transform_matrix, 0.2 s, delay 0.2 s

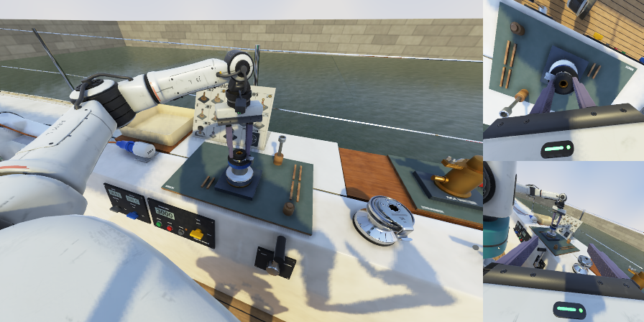R 258 -301 275, 49 87 -7, 86 -46 21, 128. L 507 292 160, 0 0 -100, -71 71 0, 46. Base. Head 33 40. Camera 141 46 495, 64 41 -65, 54 -84 0
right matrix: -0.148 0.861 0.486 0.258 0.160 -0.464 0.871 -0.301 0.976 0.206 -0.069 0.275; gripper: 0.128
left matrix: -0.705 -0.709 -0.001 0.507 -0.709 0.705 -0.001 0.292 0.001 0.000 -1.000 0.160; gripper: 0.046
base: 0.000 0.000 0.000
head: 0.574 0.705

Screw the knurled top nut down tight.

right matrix: -0.148 0.861 0.486 0.258 0.160 -0.464 0.871 -0.301 0.976 0.207 -0.069 0.275
left matrix: -0.995 0.098 -0.001 0.507 0.098 0.995 0.000 0.292 0.001 0.000 -1.000 0.161; gripper: 0.039
head: 0.572 0.705
